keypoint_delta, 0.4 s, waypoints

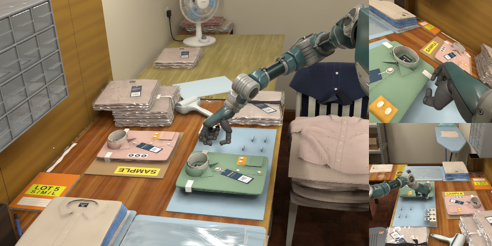R 55 738 1351, -2 96 -27, -100 0 6, 13, tips 17 27 106, 17 66 107, 6 44 74, -10 41 66, -21 40 59. Base. Camera 796, -3 43 90, 100 7 0

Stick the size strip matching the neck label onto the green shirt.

R497529516481498487491498497t500501500i500500500m500500500r500500501l500499499 B500500500
